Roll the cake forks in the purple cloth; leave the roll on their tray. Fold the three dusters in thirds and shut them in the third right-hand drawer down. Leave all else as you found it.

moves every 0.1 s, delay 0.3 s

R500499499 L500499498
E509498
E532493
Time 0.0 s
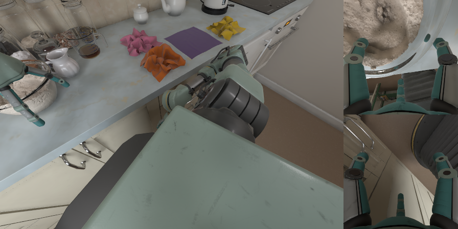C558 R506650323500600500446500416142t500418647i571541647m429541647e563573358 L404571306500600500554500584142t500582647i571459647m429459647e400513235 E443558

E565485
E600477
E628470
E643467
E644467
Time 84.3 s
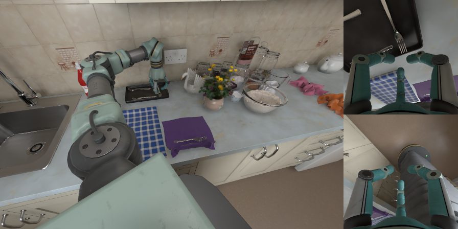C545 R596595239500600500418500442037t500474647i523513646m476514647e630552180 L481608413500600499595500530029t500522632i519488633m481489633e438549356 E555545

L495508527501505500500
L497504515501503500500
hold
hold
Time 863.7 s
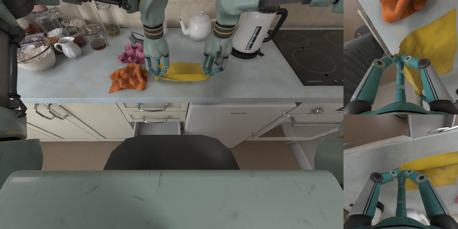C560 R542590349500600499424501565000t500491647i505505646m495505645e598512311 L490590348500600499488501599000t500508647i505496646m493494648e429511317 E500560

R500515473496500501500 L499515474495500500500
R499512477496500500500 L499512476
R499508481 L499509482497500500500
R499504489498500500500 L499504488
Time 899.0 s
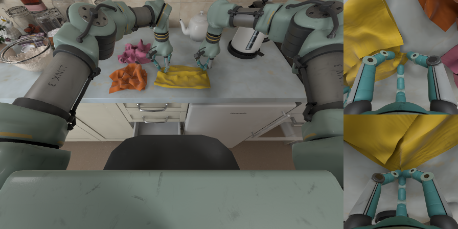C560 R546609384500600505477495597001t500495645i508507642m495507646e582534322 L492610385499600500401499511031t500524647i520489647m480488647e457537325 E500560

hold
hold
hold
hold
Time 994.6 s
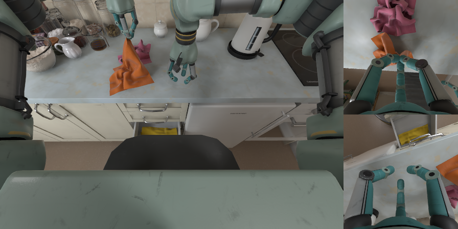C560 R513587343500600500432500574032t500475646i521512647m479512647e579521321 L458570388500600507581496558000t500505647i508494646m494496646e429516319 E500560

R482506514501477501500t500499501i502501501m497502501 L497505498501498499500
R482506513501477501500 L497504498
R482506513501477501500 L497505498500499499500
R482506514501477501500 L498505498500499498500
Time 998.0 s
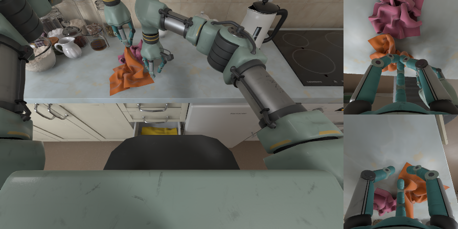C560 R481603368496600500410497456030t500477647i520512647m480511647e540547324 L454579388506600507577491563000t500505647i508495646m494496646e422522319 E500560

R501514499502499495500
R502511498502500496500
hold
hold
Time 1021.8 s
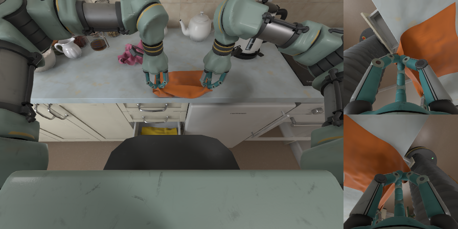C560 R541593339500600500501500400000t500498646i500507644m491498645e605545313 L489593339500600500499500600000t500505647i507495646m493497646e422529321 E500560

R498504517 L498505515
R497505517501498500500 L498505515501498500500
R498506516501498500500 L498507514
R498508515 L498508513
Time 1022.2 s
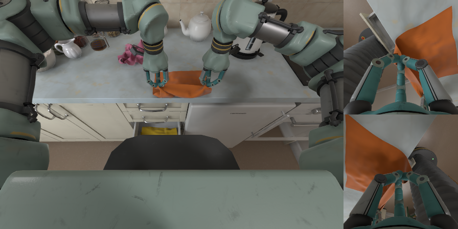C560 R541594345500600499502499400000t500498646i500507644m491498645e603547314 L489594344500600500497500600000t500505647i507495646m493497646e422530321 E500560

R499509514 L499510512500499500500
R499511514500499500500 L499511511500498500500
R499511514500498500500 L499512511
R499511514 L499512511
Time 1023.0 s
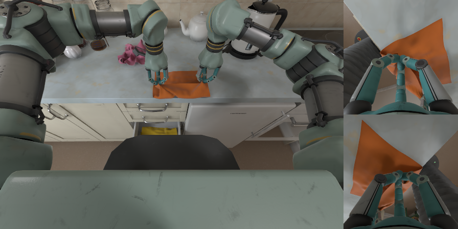C560 R540602355500600499506500400000t500498646i500507644m491498645e598554317 L488602352500600500494500600000t500505647i507495646m493497646e425535322 E500560

R499513507 L499512506
R500510505e491514502 L500509504
hold
R500501500
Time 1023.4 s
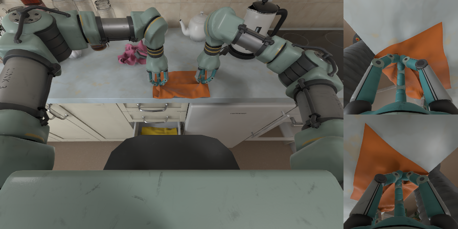C560 R540607359499600500507500400000t500498646i500507644m491498645e596558317 L488607355499600500493500600000t500505647i507495646m493497646e426538323 E500560

hold
hold
L499499499
Rt500530476i471476467m539484463 Lt500467473i463522462m537520462
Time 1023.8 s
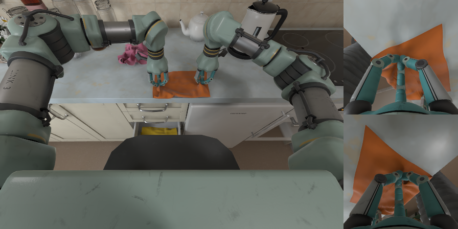C560 R540609360499600500507500400000t500498646i500507644m491498645e595561317 L488609356499600500493499600000t500505647i507495646m493497646e427539323 E500560

R501499497500499499500t500519485i480482479m530490476 L498500498499500499500t500478483i473517476m527515476
R502500496t500496497i502494496m507503494 L497501496t500501495i495504493m504501493
Rt500479501i520505503m489513501 L496500495t500518499i513493500m487491500
R502499497t500479501i524507504m486516502 L496500496t500521501i516490502m484488502
Ri520508504 L497499498t500519502i517490503m483487503
R502498498i509504501m493506501 L498499499t500507501i508495502m492494502
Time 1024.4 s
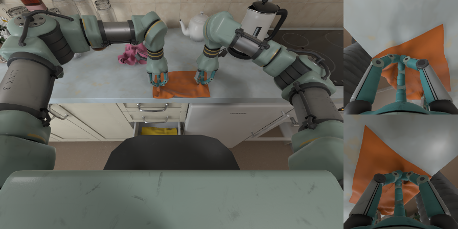C560 R541609359500600500508500400002t500490645i504506642m490501644e596561316 L487609355500600499493501600003t500510644i509495643m491497643e425540323 E500560

R502499499m498501500 L498499498m498499501
R502499499 L497498498i499500500
R502499499 L497498498i499501500m501501500
R502498498
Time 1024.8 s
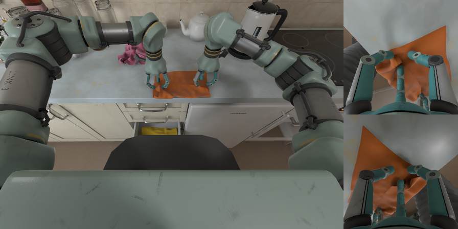C560 R541609359500600500508500400036t500474646i523513646m477513647e596561316 L487609355500600500493500600038t500527647i524486647m477486647e425540322 E500560

L498499498
hold
L499499499
R499497499 L500498499
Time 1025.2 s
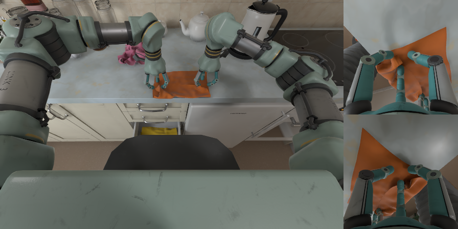C560 R542609359500600500508500400036t500474646i523513646m477513647e597561316 L486609355500600500493500600036t500526647i523487647m477487647e424540322 E500560

R500492499 L500492499
R500485498 L500485498
R500480498 L499479498
R500478497 L499478497
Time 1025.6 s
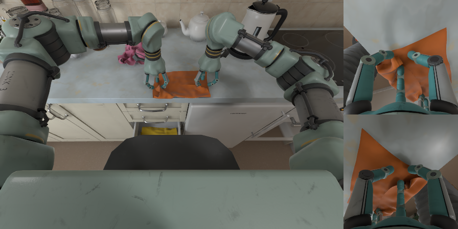C560 R542608359500600500508500400036t500474646i523513646m477513647e597560316 L486608355500600500493500600036t500526647i523487647m477487647e424539322 E500560

R500478498 L499478497
R500479498 L499479498
R500485499 L499485498
hold
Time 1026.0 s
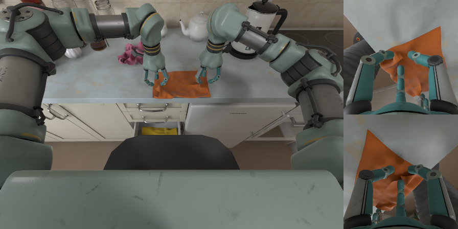C560 R542602358500600500508500400036t500474646i523513646m477513647e598555317 L486602354500600500493500600036t500526647i523487647m477487647e423535322 E500560

R500497499
hold
hold
R496503494500501500500 L510503497
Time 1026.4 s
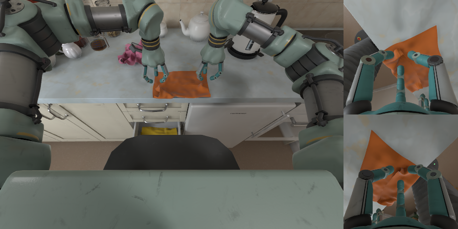C560 R542598358500600500508500400036t500474646i523513646m477513647e598552317 L485598354500600499493501600036t500526647i523487647m477487647e423533321 E500560

R491508490500502500500 L520508494500501500500
R488512486500503500500 L528513492501502500500
R487513486500503500500 L530513492501503500500
R487513486500503500500 L530513492
R487513486 L528513492500502500500
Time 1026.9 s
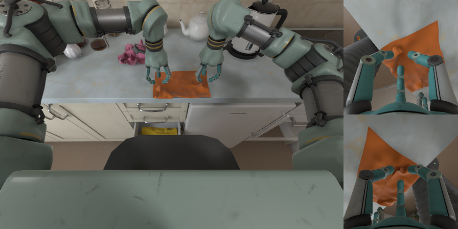C560 R540601356500600500506500400036t500474646i523513646m477513647e598554317 L491601353500600500494500600036t500526647i523487647m477487647e428534323 E500560

R491512490500502500500 L519513494
R495512494 L509512497
R498511498 L502512499
R499511498 L499511498
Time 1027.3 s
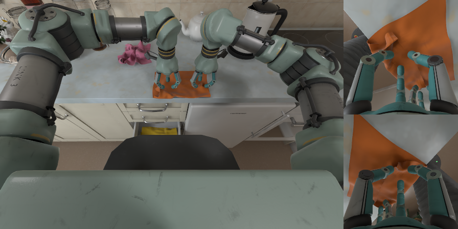C560 R536606352500600500503500400036t500474646i523513646m477513647e596556317 L500606351500600500497500600036t500526647i523487647m477487647e436538325 E500560

R499507496 L499508495
R500503492 L499503492
R500500489 L499500489
R500499488 L499498488
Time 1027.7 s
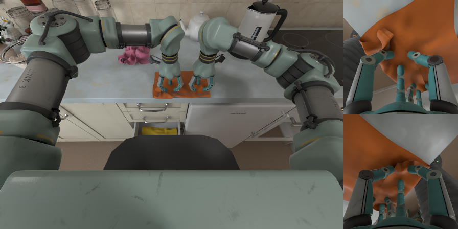C560 R536610351500600500502500400036t500474646i523513646m477513647e596560316 L501610350500600500497500600036t500526647i523487647m477487647e436541325 E500560

R499498488 L499498488
R499498489 L499498488
R499498489 L499499489
R500499489 L499499489
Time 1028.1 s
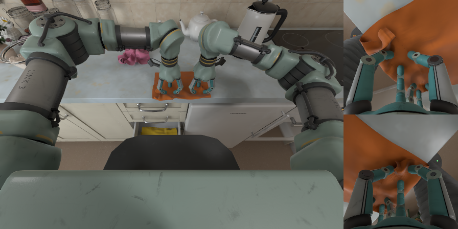C560 R536610347500600500502500400036t500474646i523513646m477513647e598560316 L501610347500600500497500600036t500526647i523487647m477487647e435541325 E500560

L500499492
R500499495
hold
hold
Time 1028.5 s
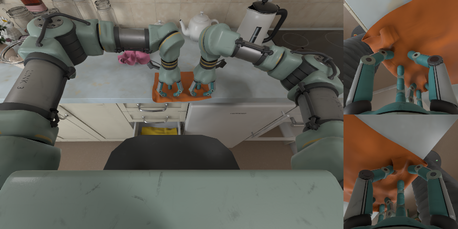C560 R536610344500600500502500400036t500474646i523513646m477513647e599559315 L501610344500600500497500600036t500526647i523487647m477487647e434541325 E500560

hold
R499499499500499500500 L499500498500501500500
R498500499
R498500497 L499500497
R499500494 L499500496
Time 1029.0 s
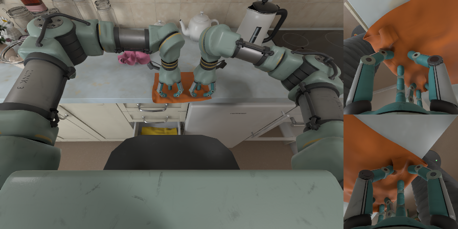C560 R536610344500600500502500400036t500474646i523513646m477513647e599559315 L501610344500600500497500600036t500526647i523487647m477487647e434541325 E500560

R500499491 L499500495
R500499490
hold
R499499496m500501500 L499500498i500499500
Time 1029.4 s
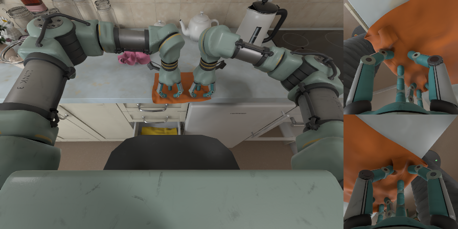C560 R536611343500600500503500400036t500474646i523513646m477512646e599559315 L501611343500600500498500600036t500526647i522488647m478487647e434541325 E500560

Lt500499500
hold
hold
Rm500501501
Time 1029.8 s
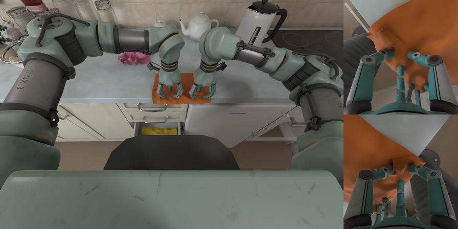C560 R536611342500600500503500400036t500474646i523513646m478512646e600559315 L501611343500600500498500600036t500526647i522487646m478487647e434541325 E500560

hold
R499497499e499504500 L499498498i501499500m500499500
R500491498 L499492498
R501485498 L498486498
R502480497 L498480498t500501500
R502481497 L497481498
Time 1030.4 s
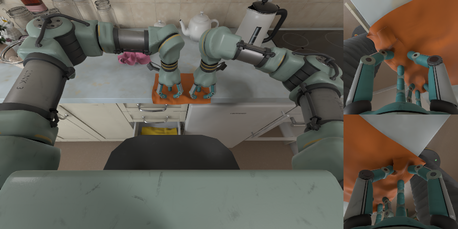C560 R536610341500600500503500400036t500474646i523513646m478513647e600559315 L501610342500600500498500600036t500525647i523487646m478487647e433541325 E500560

R501487498 L498487498i500501500
R500493499
hold
hold
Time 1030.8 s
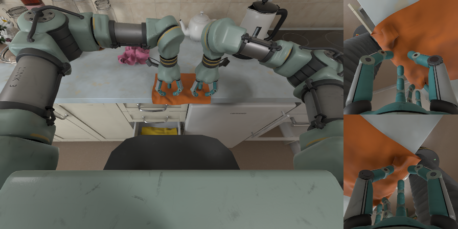C560 R536604341500600500503500400036t500474646i523513646m478513647e601555315 L500605342500600500498500600037t500526647i523486646m478487647e433537324 E500560

R500498496504501500500t500494500i505503500m495503499 L497498496504500500500t500506500i505497500m494497500
R500497493508501500500t500485500i512507500m487507499 L495497493508501500500t500514500i512493500m487493500
R500497491511501500500t500478500i519511500m481511499 L493496490511501500500t500521500i519489500m481490500
R499496490512500501500t500476500i522512500m478512500 L492496489511501500500t500524500i521487500m479488500
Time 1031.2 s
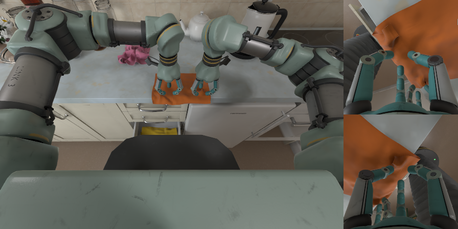C560 R536604340500600502502502400042t500471646i525514646m475515647e601554315 L500604342500600502498498600042t500530647i525486647m475485647e432537324 E500560

R500497491511500501500i516509500 L492496489511500500500
R500497491511500500500 L492497490511500500500
R500497492511501500500 L493496491512500500500
R500497491512501500500 L493497490512500500500
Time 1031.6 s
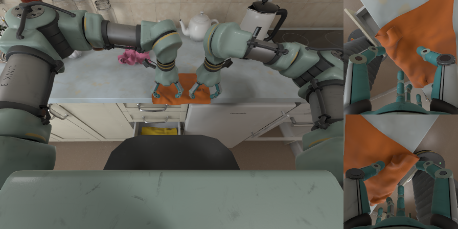C560 R536603339499599514502514401089t500447647i545526647m455526647e604555313 L498603339500599514499486599089t500554647i545474647m455474647e429535323 E500560

R500496491512501500500 L493496490512501500500
R500497491512500500500 L493497489511501500500
R500496491511500500500 L493496490511501500500
R500498491511500500500 L493498490511500500500
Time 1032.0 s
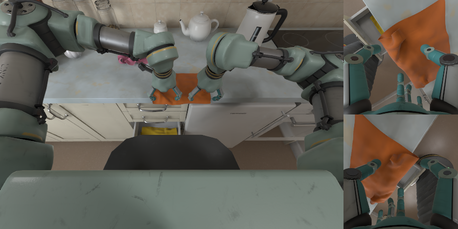C560 R537602336499596529501529404096t500444647i548528646m452528646e606555312 L495602336500596530499470596096t500556647i548472647m452472647e427533323 E500560

R500503492510501500500 L495503492511500500500
R499509493510500500500e500518497 L497509493510500500500
R499513494509500500500 L499513494509500500500
R499514495509500500500 L500514494508500500500
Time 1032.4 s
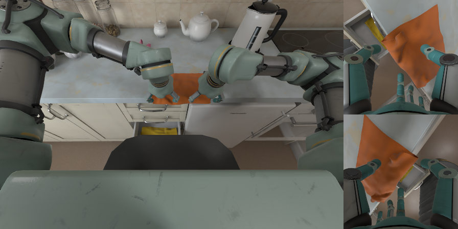C560 R537602334499591540501540409096t500444647i548528646m452528646e607555312 L493602334500591540499460591096t500556647i548472647m452472647e426531322 E500560

R500514495509500500500 L500515494508500501500
R499514495508500500500 L500514495508500500500
R499513495507500500500 L500514496507500500500
R499512496505500500500 L499513497506500500500e509504503
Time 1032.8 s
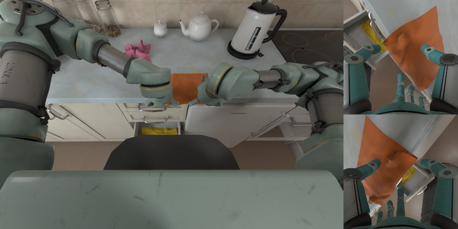C560 R537608333499586551501551414096t500444647i548528646m452528646e606563310 L493608333500586551500449586096t500556647i548472647m452472647e430534324 E500560

R499511498505500500500 L500513498505500500500e516494502
R499512498504500500500 L500512499504500500500e521483501
R500512499504500500500 L500513499504500500500e528476500
R500511499504500500500 L499511500503500500500e530474498
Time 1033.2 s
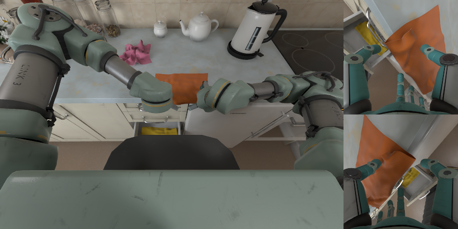C560 R537612332499583556500556417096t500444647i548528646m452528646e606569309 L493612332500583556500444583096t500556647i548472647m452472647e435535325 E500560

R500507504 L499507504e519480498
R499503509 L498503510501500500500
R498499514 L498500514
R498497515 L498499515
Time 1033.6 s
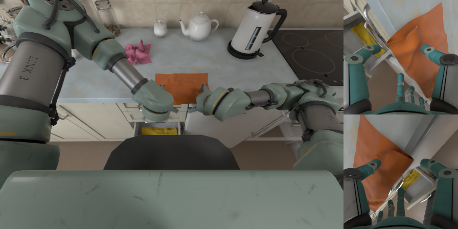C560 R537616333499580560500560420096t500444647i548528646m452528646e606574307 L493616333500580560500440580096t500556647i548472647m452472647e445526325 E500560

R498494513 L499495512
R499491509 L500491509
L500491505
R499494501
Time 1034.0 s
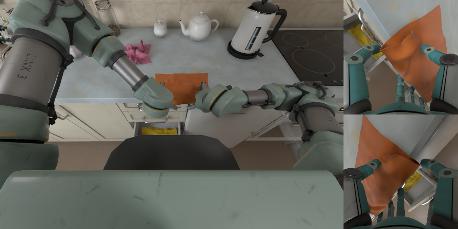C560 R537616338499580560500560420096t500444647i548528646m452528646e607574306 L493617338500580560500440580096t500556647i548472647m452472647e443526324 E500560

hold
hold
L499499499
Rt500505500i496498500m504498500 Lt500496500i496502500m503502500
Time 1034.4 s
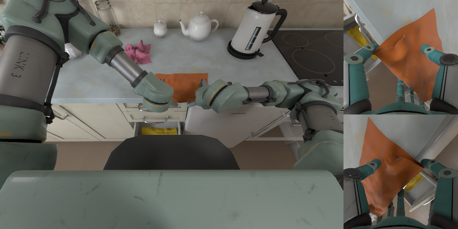C560 R537614339499580560500560420096t500444647i548528646m452528646e607573307 L493615339500580560500440580096t500556647i548472647m452472647e441524324 E500560

R500500498t500506500i495497500 L499500497t500495500i496503500m504503500
R500501497m505497500 L499502496501499500500t500495500i496503500
R500501496t500504500i495497500m505497500 Lt500497500i496503500m504502500
R499501496t500504500i495498500 L500501497t500496500i496502500m504502500
Rt500504500i495498500m504497500 L500500497t500496500i496502500m504502500
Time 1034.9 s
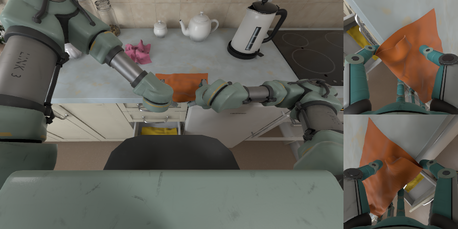C560 R537615339499580560500560420087t500449647i545526646m455526646e607573307 L493615339500580560500440580088t500552647i545474647m455474647e442525324 E500560

R499500497t500505500i496498500m504497500 Lt500496500i496502500m504502500
R499497497t500505500i496497500m504498500 L499498497t500495500i496502500m504502500
R499495497t500505500i496497500m504498500 L499496497t500495500i496502500m504503500
R499494497t500505500i496497500m504498500 L499494497t500495500i496502500m504503500
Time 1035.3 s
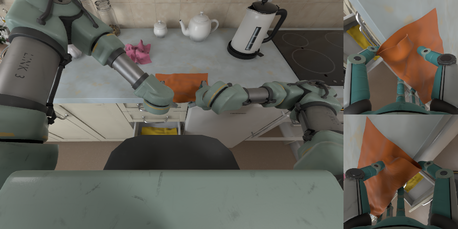C560 R537615339499580560500560420076t500454647i539523646m460523646e607573307 L493616338500580560499440580078t500547647i540477647m459476647e443525324 E500560

R499493497t500505500i496498500m504498500 L499493497t500495500i496503500m504503500
R499493497t500505500i496498500m504498500 L499493498t500495500i496503500m505502500
R499493497t500505500i496498500m504498500 L499493498t500495500i496503500m505502500
R499494497500500499500t500505500i496498500m504498500 L500493498t500494500i495502500m505502500
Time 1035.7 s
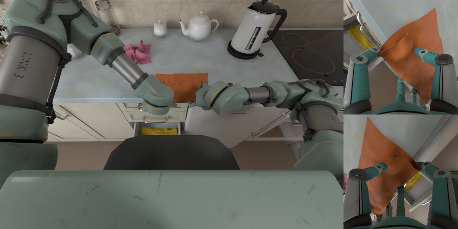C560 R537614338499580560500560420065t500461647i535520647m464521647e607572307 L493614338500580560499440580067t500541647i536479647m464479647e443524324 E500560

R499494497t500505500i496497500m504497500 L500493497t500494500i495502500m505503500
R499493497t500505500i496497500m504497500 L500493497t500494500i495502500m505503500
R499493497t500505500i496498500m504497500 L499494497t500494500i496503500m505503500
R499493497t500505500i496498500m504498500 L499494497t500494500i496503500m505503500
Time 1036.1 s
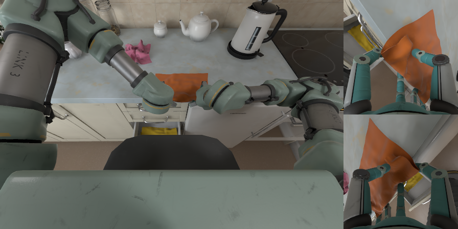C560 R537612337500580560501560420052t500468647i530517647m469518647e606570308 L493612337500580560499440580053t500533647i530482647m470482647e443523324 E500560

R499494497t500505500i496498500m504498500 L499494497t500494500i496503500m505503500
R499496497t500505500i496498500m504498500 Lt500494500i496502500m505503500
Rt500505500i496498500m504498500 L499498497t500494500i495502500m505503500
R499499497t500505500i496498500m504498500 Lt500494500i495502500m505503500
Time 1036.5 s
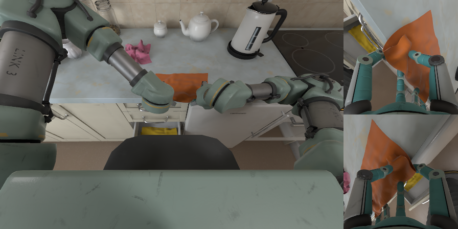C560 R537610337500580560501560420041t500474647i526515647m474515647e606569309 L493610337500580560499440580040t500526647i526485647m476486647e442521323 E500560

R499500497t500505500i496498500m504498500 L499500497t500494500i496503500m505503500
Rt500505500i496497500m504498500 Lt500494500i496503500m505503500
R499500497t500505500i496497500m504498500 L500500497t500494500i496503500m505503500
Rt500505500i496497500m504498500 L500500497t500494500i495503500m505503500
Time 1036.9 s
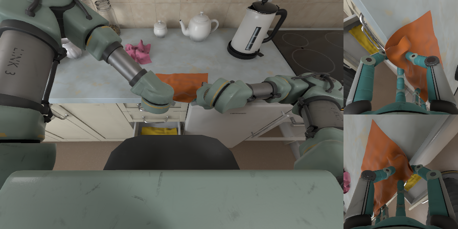C560 R537610336500580560501560420030t500480647i521512647m478513647e606568309 L493610336500580560499440580026t500518647i521488647m481489647e442521323 E500560

R499500497t500505500i496498500m504497500 L500500497t500494500i495503500m505503500
R499500497t500505500i495498500m504497500 L499500497t500494500i495503500m505503500
R499500497t500505500i495498500m505497500 L499500497t500494500i495503500m505503500
R499499497t500505500i495497500m505498500 L499500497t500494499i495503499m506504499
